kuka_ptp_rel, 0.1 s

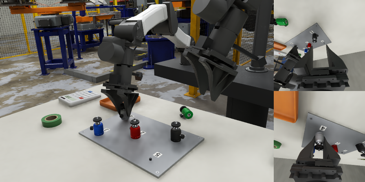R joints 20 65 38 54 88 -4, 588 -102 30, 34 17 -92, -42 91 1, 27. L joints 20 25 86 39 90 0, 497 144 136, 47 -17 -87, 33 94 0, 44. Camera 973 473 354, -57 -75 -34, -78 62 -5

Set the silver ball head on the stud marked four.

R: PTP_REL {A1 0.50, A2 0.08, A3 -0.19, A4 0.49, A5 4.02, A6 9.53}
R: GRIP(16.9)
